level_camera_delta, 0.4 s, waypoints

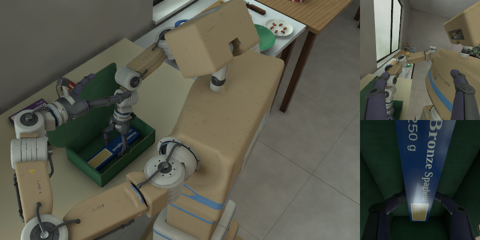R -165 1288 971, -21 94 -28, 77 -2 -64, 51, tips 0 -33 146, 0 35 146. L -138 781 795, 68 7 73, 72 -23 -65, 126, tips 0 75 146, 0 -74 147. Base. Camera 1310, 6 75 66, 100 -7 0

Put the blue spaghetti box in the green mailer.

R501502500500500500499t500498500i500501500 B500500500
